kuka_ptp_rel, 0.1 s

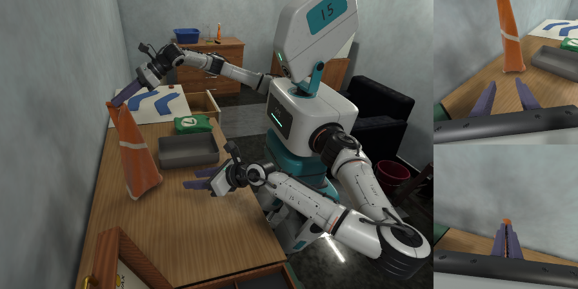R joints 107 25 -80 76 63 -66 44, 718 -90 1222, 82 17 -54, 21 -98 1, 4. L joints 95 78 -92 134 72 -35 24, 482 155 1046, 63 -57 -53, -67 -74 0, 50. Torso joints 347. Base. Camera 524 725 1592, -17 -80 -58, -98 19 2

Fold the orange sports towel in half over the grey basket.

R: PTP_REL {A1 -0.04, A2 -0.06, A3 0.07, A4 -0.08, A5 0.08, A6 0.12, A7 -0.19}
R: GRIP(3.1)
L: PTP_REL {A1 0.02, A2 0.15, A3 0.03, A4 0.05, A5 0.17, A6 -0.01, A7 -0.19}
SET_base({forward 0.1, left 0.0, turn_left -0.14})
